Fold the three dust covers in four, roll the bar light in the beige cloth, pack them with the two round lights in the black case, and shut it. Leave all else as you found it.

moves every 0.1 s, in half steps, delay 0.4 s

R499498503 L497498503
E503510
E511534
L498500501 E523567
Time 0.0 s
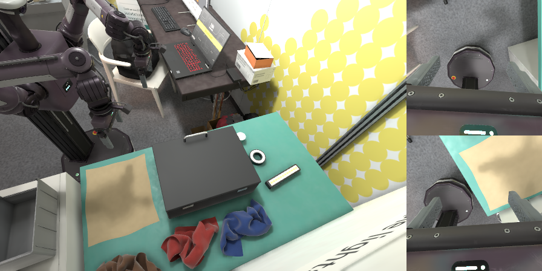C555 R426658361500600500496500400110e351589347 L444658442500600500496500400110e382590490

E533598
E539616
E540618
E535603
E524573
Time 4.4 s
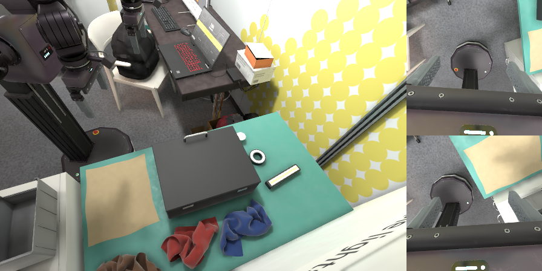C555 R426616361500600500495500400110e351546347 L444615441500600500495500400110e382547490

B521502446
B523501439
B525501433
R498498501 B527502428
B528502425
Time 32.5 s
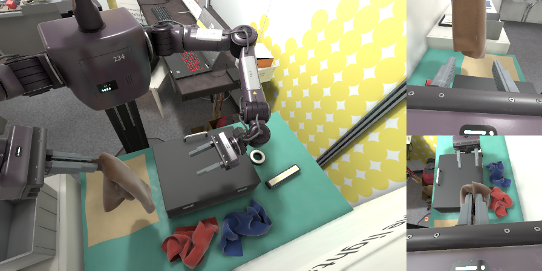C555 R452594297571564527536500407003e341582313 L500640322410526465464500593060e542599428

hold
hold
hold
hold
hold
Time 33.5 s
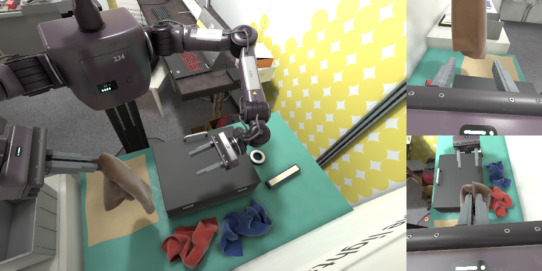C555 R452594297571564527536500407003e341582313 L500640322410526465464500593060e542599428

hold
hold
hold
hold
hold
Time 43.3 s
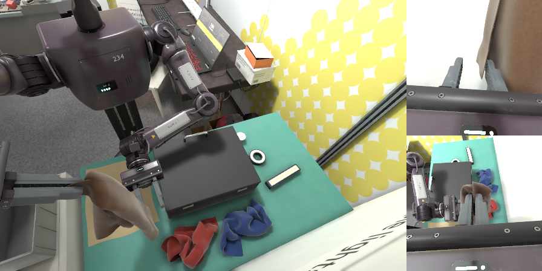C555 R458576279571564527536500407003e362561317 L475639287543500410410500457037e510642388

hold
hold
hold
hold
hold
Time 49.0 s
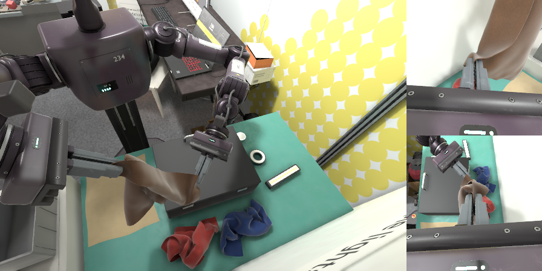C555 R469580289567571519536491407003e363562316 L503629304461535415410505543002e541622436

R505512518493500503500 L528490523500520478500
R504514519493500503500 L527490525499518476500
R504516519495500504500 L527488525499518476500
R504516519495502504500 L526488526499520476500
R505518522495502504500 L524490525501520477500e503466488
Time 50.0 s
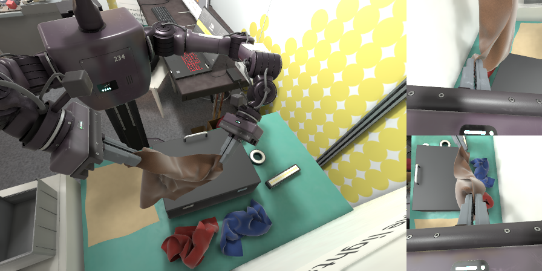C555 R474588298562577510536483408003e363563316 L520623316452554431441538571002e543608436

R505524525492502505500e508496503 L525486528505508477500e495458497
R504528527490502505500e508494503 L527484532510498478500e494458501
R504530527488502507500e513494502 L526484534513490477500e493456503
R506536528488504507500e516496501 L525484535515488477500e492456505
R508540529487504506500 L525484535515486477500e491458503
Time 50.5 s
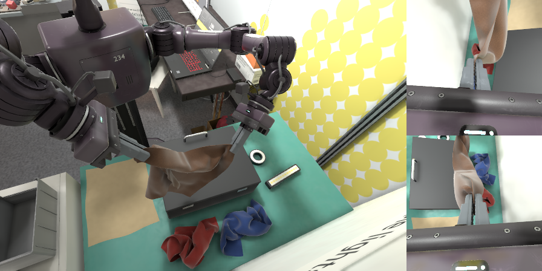C555 R476594304560580505536479409003e364563315 L527620323454565439464549579002e542599435

R508542532487502506500 L524482537515486477500e490458505
R506542530488502507500 L521480537516488479500e488458504
R505536525490502505500 L515482531513490484500e488460504
R502526518492502505500 L511488524509492487500e490468505
R500512512 L504494512e493480500
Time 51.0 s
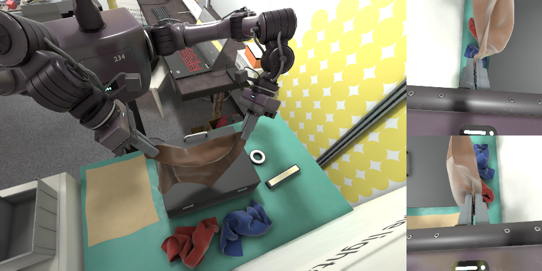C555 R478604311555584494535471411003e366562316 L535616333474580445468546583002e540588438

hold
hold
hold
hold
hold
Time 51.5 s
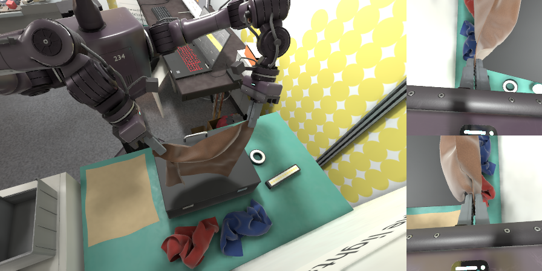C555 R480612317550585487535466413003e371560317 L540613340490587452467543584002e538579441

hold
hold
R496500499
R494498498 L494498498
R492498497
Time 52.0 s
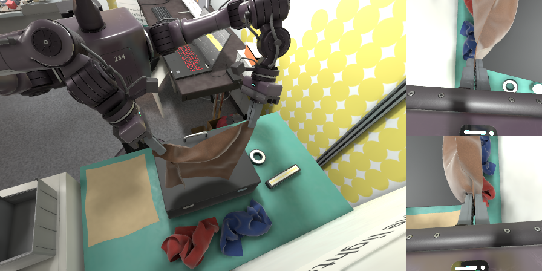C555 R480612317550585487535466413003e371560317 L540613340490587452467543584002e538579441

hold
hold
L496498502
hold
hold
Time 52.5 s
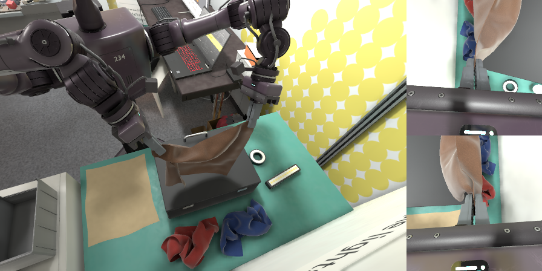C555 R480612316550585487535466413003e371560317 L540613339490587452467543584002e538579441

hold
hold
hold
hold
hold
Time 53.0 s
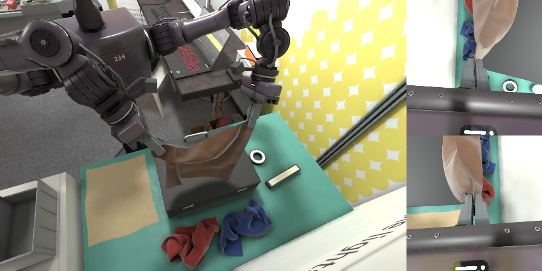C555 R480612316550585487535466413003e370560317 L540613340490587452467543584002e538579441

hold
hold
hold
hold
hold
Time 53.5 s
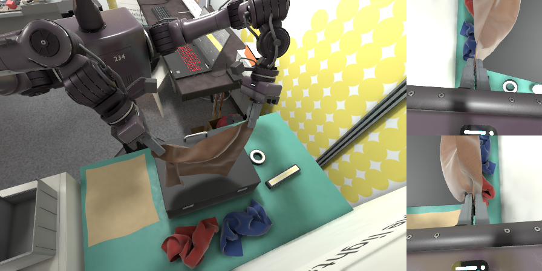C555 R480612316550585487535466413003e370560317 L540613340490587452467543584002e538579441

hold
hold
hold
hold
hold
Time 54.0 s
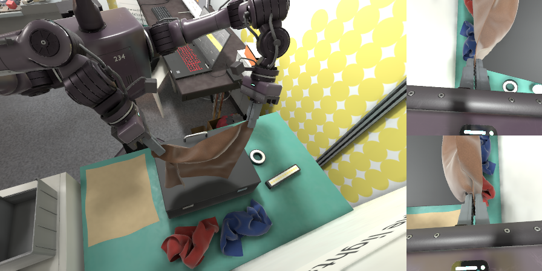C555 R480612316550585487535466413003e370560317 L540613340490587452467543584002e538579441

R493502507 L493496507
R487506516501500498500 L489496517501500498500e498494511
R482510524 L487494527e495490523
R478512531504500498500 L484494532501498498500e494492527
R476514532 L483494534501498498500e494494527
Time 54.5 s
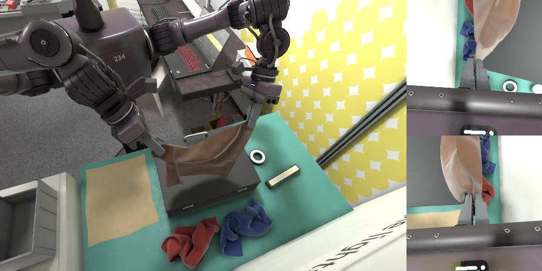C555 R480612316550585487535466413003e370560317 L540613340490587452467543584002e538579441

R478514531504498498500 L483492534501500498500e493492526
R478514531504498498500 L485494533501500498500e493494526
R478514531506500499500 L484494532e493494526
R478514531 L483494534501500498500e493494526
R476516532503498499500 L484494535e492496523
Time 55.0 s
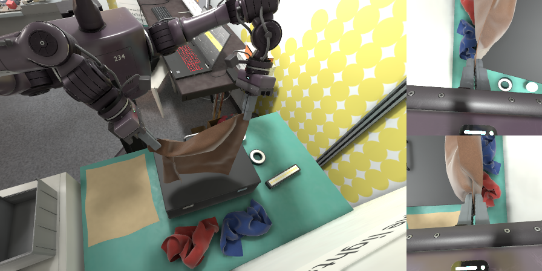C555 R475616324552585489534467412003e366563315 L537612348492588452467543584002e536578450

R476516532504498498500 L484494535501500498500e492498523
R478514531 L483494534502500497500e493498522
R478514531504498498500 L483494534e492498523
R476514532 L484494535e488496526
R475514531506500499500 L484494535501498498500e487496527
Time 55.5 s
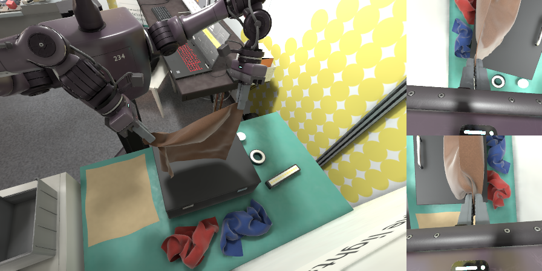C555 R470620331553585492535470411003e362564314 L533610356493588453467543584002e534577457

R478514531 L484494532e486494525
R482512524503500499500 L486494525e488494518
R486508517 L490496515e493496510
L495498508e496496502
R496500502
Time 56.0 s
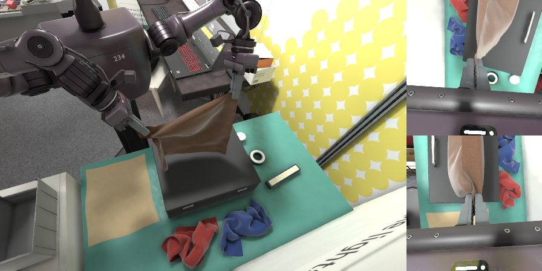C555 R464624341554584496535473410003e357567314 L529609366496588453467543584002e531577467

hold
L497498501501500498500
hold
hold
hold
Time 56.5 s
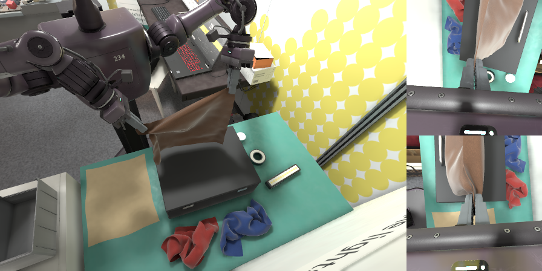C555 R462626344555584497535474410003e357568314 L528609369495588454467542584002e530577469

hold
hold
hold
hold
hold
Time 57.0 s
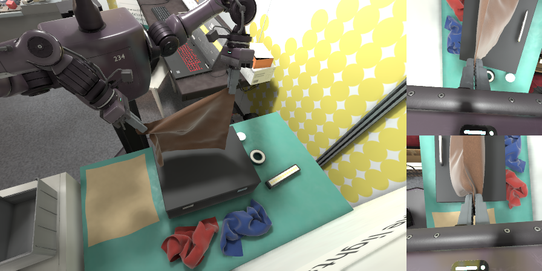C555 R462626344555584497535474410003e357568314 L528609369496589454467542584002e529577469

hold
hold
hold
hold
hold
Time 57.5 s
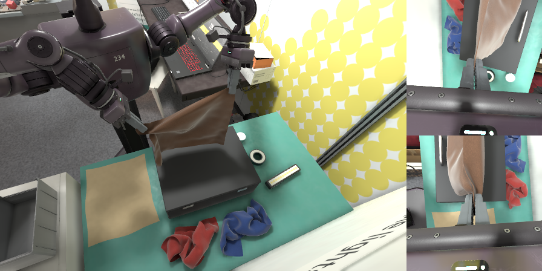C555 R462626344555584497535474410003e357568314 L528609369496589454467542584002e529577469

hold
hold
hold
hold
hold
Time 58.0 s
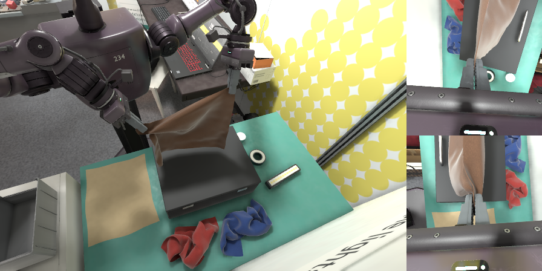C555 R462626344555584497535474410003e357568314 L528609369496589454467542584002e529577469

hold
hold
hold
hold
hold
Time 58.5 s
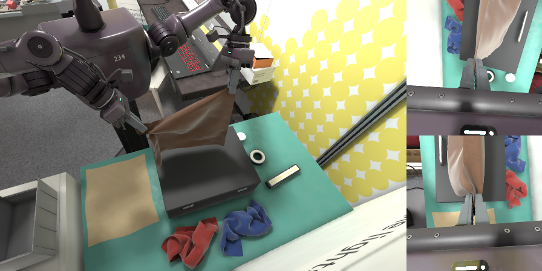C555 R462626344555584497535474410003e357568314 L528609369496589454467542584002e529577469

hold
R496496502 L496494502
R496486502e498490499 L496484502e501486498
R496474499e498476499 L497472501e501472498
R496462499e498466499 L497462501e501462498
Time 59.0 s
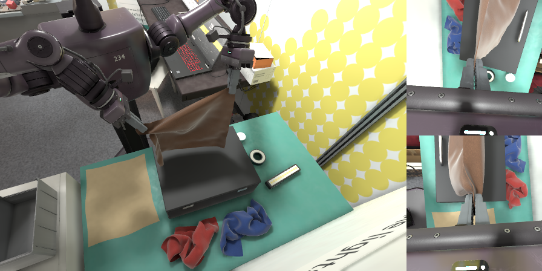C555 R462626344555584497535474410003e357568314 L528609369496589454467542584002e529577469

R497452501e498462499 L497454501e499456497
R497456501e500462500 L496454502e499456497
R497462501500500500500e501464498 L496460502e501460498
R497462501e499464497 L497462501e501460498
R497460501e498462499 L497460501e501458498
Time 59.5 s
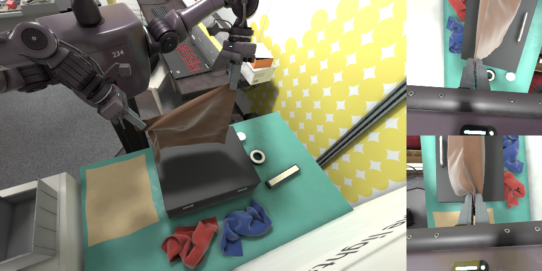C555 R462621344555584497535474410003e356563314 L528603369496589454467542584002e529572469

R496460502e500462500 L497458501e499458497
R496462502e501464498 L494460501e501460498
R496460502e501464498 L494460501e501460498
R496462499e501464498 L497462501e501462498
R496464499e501464498 L497462501e501462498
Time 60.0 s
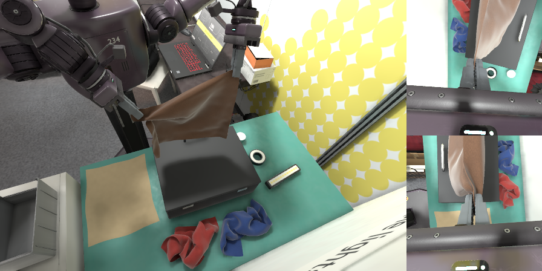C555 R462609344555584497535474410003e356552314 L528592369496589454467542584002e529561468

R497460501e500462500 L497460501e501460498
R497462501e500462500 L496460502e501460498
R496462502e501464498 L496460502e501460498
R496462502e501464498 L496462502e501460498
R497464501e501464498 L497464501e500462500
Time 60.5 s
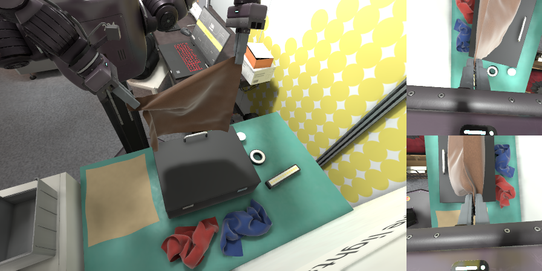C555 R462598344555584497535474410003e356541314 L528581369496589454467542584002e529550468

R497472501e502468497 L497472501e502466501
R497482501e501478496 L497482501e503478499
Re499492497 Le503492499
hold
hold
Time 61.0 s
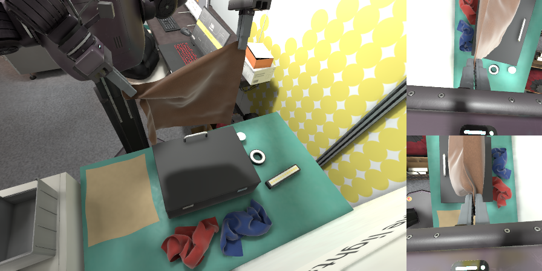C555 R462588344555584497535474410003e356531314 L528571369496589454467542584002e529540468

R494498501 L496496502
hold
hold
hold
R497498501
L497498501
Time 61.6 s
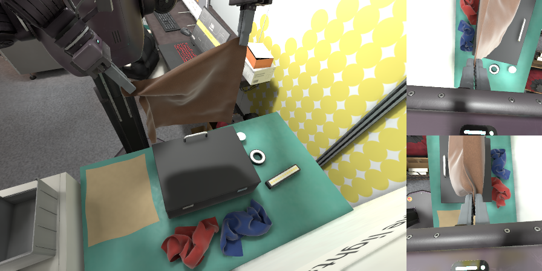C555 R462586344555584497535474410003e357528314 L528569369496589454467542584002e530537469

R499506494502498497500 L497498493
R504516486504498493500 L498496484499500497500
R509526475508498488500 L499494473499498494500e504486479
R514532468510496485500 L497494465497498493500e508488469
R516536468511496483500 L497494460497498493500e506486468
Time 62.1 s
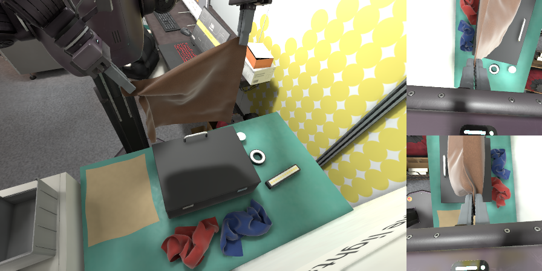C555 R462586344555583497535474410003e356529313 L528569369496589454467542584002e530537468

R517536470509496482500 L498492463497498493500e502482471
R517534473509496482500 L499492466499498494500
R517532473511496483500 L497492467496498495500
R519534474511496483500 L497494467497496493500
R519534474510496480500 L496494466497498493500
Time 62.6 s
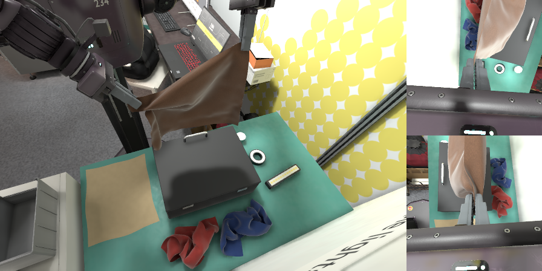C555 R466594337563577505535477409003e351539310 L528568361500588453468545583002e531534463

R519534474510496480500 L496494466497498493500
R518532476511496483500 L495494468497498493500
R519530479513496484500 L494494470499498494500
R520530480513498484500 L495494471499498497500
R524532482511498486500 L494494472499498497500
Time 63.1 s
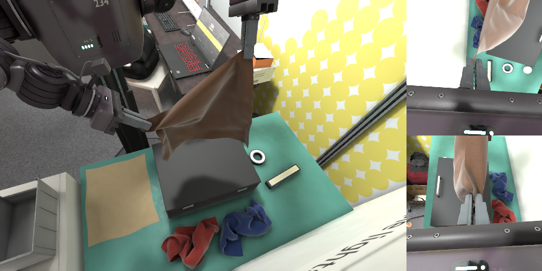C555 R472604329575565515535480409003e346552308 L528567351506587451468548582002e530528455

R527532484511498486500e525524490 L492494471501498496500
R531532485513500484500 L492494471
R534532489513500484500 L491494473501498498500
R537530491513498487500 L491494473499498497500
R539528492513498487500 L491494473501498496500e483480467
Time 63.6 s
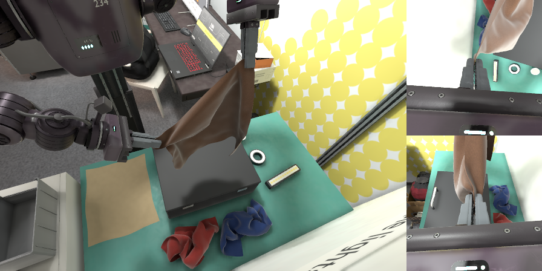C555 R478613323583551524536486408003e346562306 L527566341511586451468550581002e528523448

R540528493514500485500 L490494475
R542528494513500484500 L488492475499500497500
R544528495511500486500 L488494475501498496500
R544528498513500487500 L489496476
R536524500512500489500 L491494480
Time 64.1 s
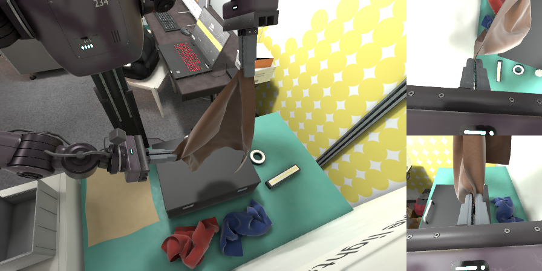C555 R489622319588536531536493407003e355571304 L526565333515587452468550581002e525518439

R526516500508500491500 L493496488501500498500
R513508502 L493496496
hold
hold
hold
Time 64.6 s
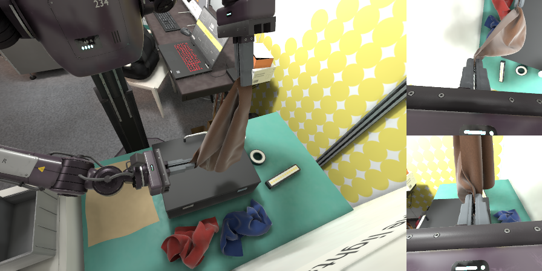C555 R501630317591520535536499407003e367583303 L523564325517587453468550581002e522514432

hold
hold
R497500501500500500521
hold
hold
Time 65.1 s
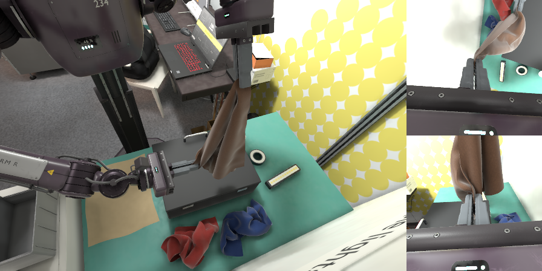C555 R503631318592517536536500407003e369586304 L523563325518587454469550581002e521514430

hold
hold
hold
R499498502500500500526
hold
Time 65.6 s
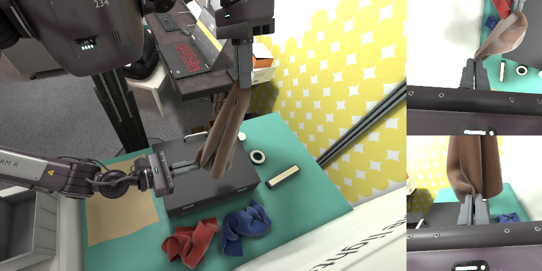C555 R503631317592517536536500407008e369586304 L523563324518587454469550581002e521514430

R494496501
R488496500
R482494495e494492498
R474494493e485484497
R469492492e481490500
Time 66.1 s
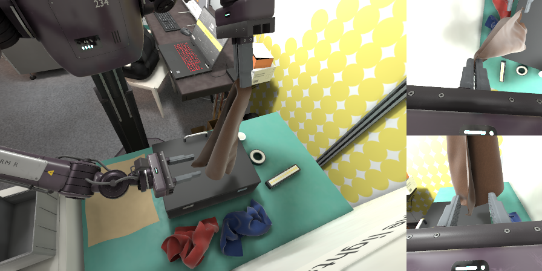C555 R503631317592517536536500407051e369586304 L523563324518587454469550581002e521514430

R472492491
R478496493
R488496500
R496498502
hold
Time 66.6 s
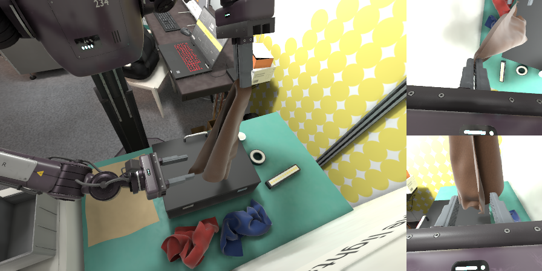C555 R497630315592517535536500407050e365583304 L523563324518587454469550581002e521514430

hold
hold
hold
hold
hold
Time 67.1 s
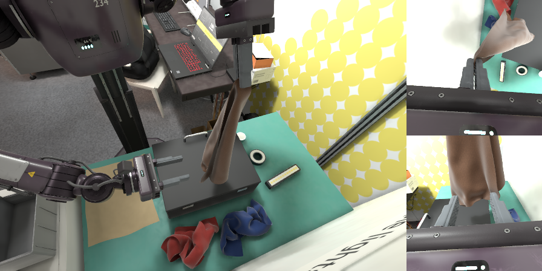C555 R495630314592517536536500407050e362583304 L523563324518587454469550581002e521514430

hold
hold
hold
R501498503
hold
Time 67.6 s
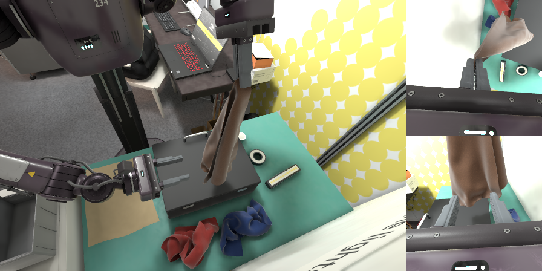C555 R495630314592517536536500407050e362583304 L523563324518587454469550581002e521514430

hold
hold
hold
hold
hold
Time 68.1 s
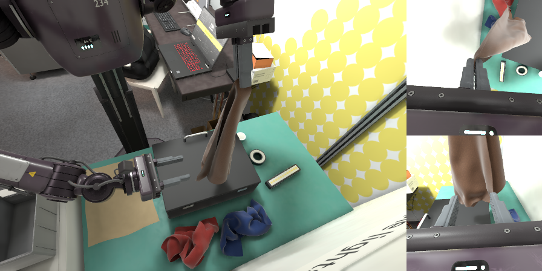C555 R495630314592517536536500407050e362583304 L523563324518587454469550581002e521514430

hold
hold
hold
hold
hold
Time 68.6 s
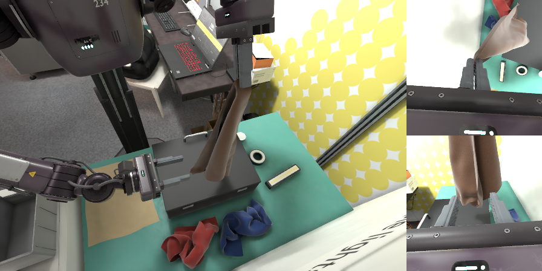C555 R495630314592517536536500407050e362583304 L523563324518587454469550581002e521514430

hold
hold
hold
hold
hold
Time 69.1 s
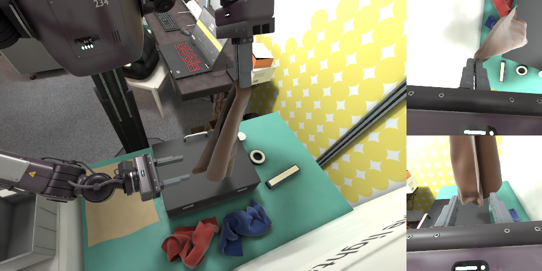C555 R495630314592517536536500407050e362583304 L523563324518587454469550581002e521514430

hold
hold
hold
hold
hold
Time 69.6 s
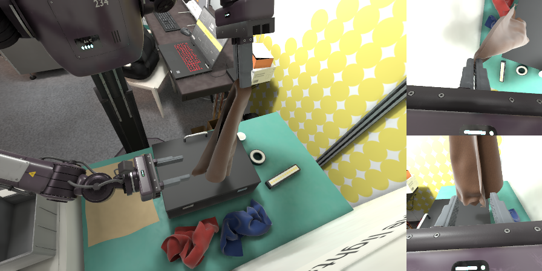C555 R495630314592517536536500407050e362583304 L523563324518587454469550581002e521514430

hold
hold
hold
hold
hold
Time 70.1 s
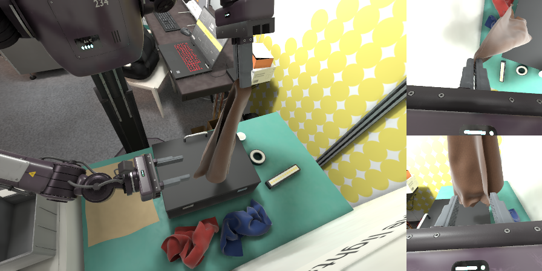C555 R495630314592517536536500407050e362583304 L523563324518587454469550581002e521514430

hold
hold
hold
hold
hold
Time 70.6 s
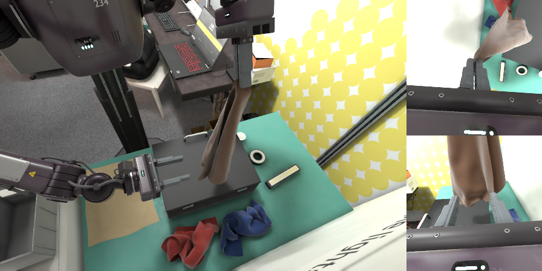C555 R495630314592517536536500407050e362583304 L523563324518587454469550581002e521514430

hold
hold
hold
hold
hold
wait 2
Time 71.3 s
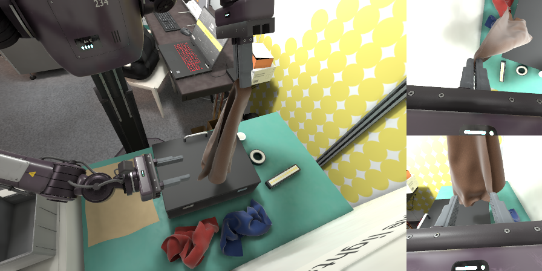C555 R495630314592517536536500407050e362583304 L523563324518587454469550581002e521514430

hold
hold
hold
hold
hold
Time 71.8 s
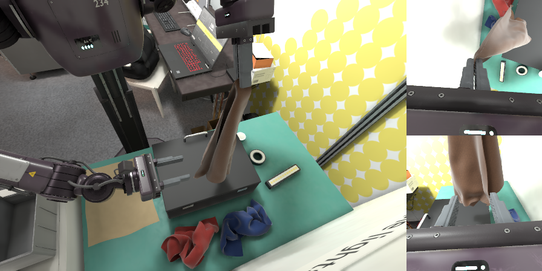C555 R495630314592517536536500407050e362583304 L523563324518587454469550581002e521514430

hold
hold
hold
hold
hold
